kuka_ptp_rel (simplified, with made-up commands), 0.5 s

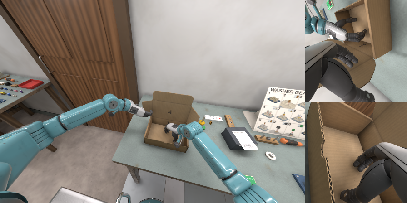R joints 32 9 -44 80 28 -58 -5, 492 -13 17, 0 0 -100, 71 70 0, 59, tips 15 10 124, 21 85 125, 4 82 125. L joints 45 48 -52 99 74 -39 -99, 557 177 157, 82 -9 -56, 27 93 24, 75, tips 15 -2 124, 21 -92 125, 4 -92 125. Torso joints 369. Base. Head 13 42. Camera 128 19 632, 72 17 -67, 23 -97 0

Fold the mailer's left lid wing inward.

R: PTP_REL {A1 0.02, A2 0.01, A3 0.01, A4 -0.05, A5 0.05, A6 0.03, A7 -0.04}
R: GRIP(57.1)
R: SET_thumb({thumb_x 0.5, thumb_y 1.3, thumb_z 0.6})
R: SET_index({index_x 0.0, index_y 0.1, index_z 0.7})
R: SET_middle({middle_x 0.0, middle_y 0.3, middle_z 1.2})
L: PTP_REL {A1 2.16, A2 -2.37, A3 -0.46, A4 -4.48, A5 6.08, A6 -1.78, A7 -8.06}
L: GRIP(74.7)
